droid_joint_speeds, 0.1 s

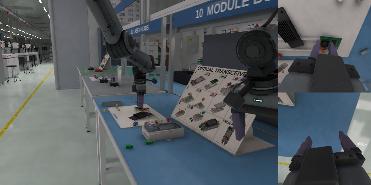R joints -28 35 -6 130 -63 -70 88, 258 -260 146, 26 -3 -97, 3 -100 4, 94. L joints 26 -1 36 56 53 -70 68, 460 460 32, 0 -1 -100, 46 89 -1, 32. Torso joints 610. Base. Camera -209 -427 341, 58 78 -21, 80 -60 0

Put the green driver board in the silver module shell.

[-0.01, 0.00, 0.01, 0.00, 0.00, 0.00, 0.00, 0.00, -0.04, 0.00, -0.11, 0.11, 0.14, -0.11, -0.06, 0.66, 0.000, 0.000, 0.000, 0.00]
